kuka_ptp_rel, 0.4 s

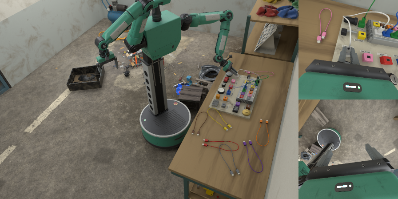R joints 153 -10 103 123 32 64 89, 261 -539 509, 0 0 -100, 0 -100 0, 110. L joints 60 78 -118 116 -16 -64 129, 448 521 63, 71 41 -57, 50 -86 0, 15. Torso joints 773. Base. Camera 1621 -906 1471, -66 31 -68, 52 85 -12

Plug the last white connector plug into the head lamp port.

R: PTP_REL {A1 0.20, A2 0.30, A3 -0.21, A4 0.09, A5 -0.12, A6 -0.19, A7 -0.31}
L: PTP_REL {A1 0.43, A2 1.19, A3 0.60, A4 1.71, A5 0.39, A6 -0.70, A7 -1.16}
L: GRIP(29.8)
